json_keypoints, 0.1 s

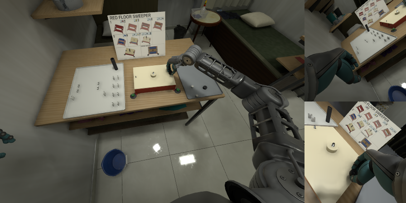R 640 -368 919, 0 0 -100, 100 7 0, 19, tips 15 30 124, 24 64 125, 7 64 125, -10 41 59. L 449 407 1080, 1 1 -100, -95 30 -1, 28, tips 15 -25 125, 24 -69 126, 7 -69 126, -10 -40 66. Base. Head -25 61. Camera 219 -28 1446, 43 -20 -88, -42 -91 0
{"right": {"points": [640.1, -368.5, 1038.7, 620.2, -369.4, 918.7, 659.4, -366.8, 918.6], "thumb": [15.4, 29.9, 123.9], "index": [24.0, 64.2, 125.1], "middle": [6.9, 64.3, 125.2], "ring": [-9.9, 40.7, 59.3]}, "left": {"points": [448.1, 406.1, 1199.7, 426.2, 414.0, 1079.6, 472.4, 399.5, 1079.9], "thumb": [14.9, -25.1, 124.7], "index": [23.6, -68.6, 125.5], "middle": [6.5, -68.6, 125.6], "ring": [-9.8, -40.0, 65.7]}, "base": [0.0, 0.0, 0.000], "head": [-0.434, 1.071]}

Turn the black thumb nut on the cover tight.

{"right": {"points": [640.4, -367.7, 1037.7, 628.8, -362.6, 917.7, 651.6, -371.8, 917.6], "thumb": [17.4, 48.9, 117.8], "index": [22.0, 54.2, 122.1], "middle": [5.9, 53.3, 121.2], "ring": [-9.9, 41.6, 57.3]}, "left": {"points": [448.3, 406.2, 1200.0, 426.3, 414.3, 1079.8, 472.7, 399.7, 1080.2], "thumb": [15.0, -24.5, 124.9], "middle": [6.5, -68.8, 125.9], "ring": [-9.8, -39.9, 65.8]}, "base": [0.0, 0.1, 0.000], "head": [-0.432, 1.071]}
